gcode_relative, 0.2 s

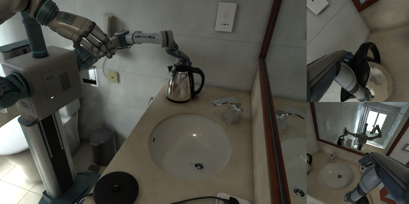R 474 -88 465, 5 45 -89, 98 17 14, 93, tips 15 -10 122, 21 103 119, 4 105 123, -13 105 119, -28 101 98. L 495 503 167, -1 -1 -100, -41 -91 1, 93, tips 15 9 122, 22 -108 116, 4 -110 120, -12 -108 118, -28 -102 98. Camera 944 -549 683, -43 73 -53, 86 51 0

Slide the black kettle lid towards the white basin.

T2 G91 G1 X1.9 Y-7.4 Z0.1 A0.3 B-0.2 C-8.3 S88.4
